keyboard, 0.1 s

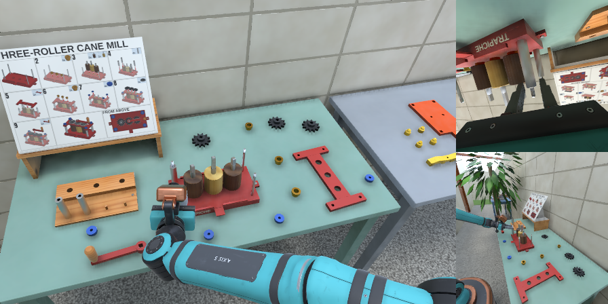R -116 760 562, -1 26 97, -100 0 -1, 30. Camera 869, 3 72 69, 100 -4 0

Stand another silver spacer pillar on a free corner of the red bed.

> a3 r17 k2
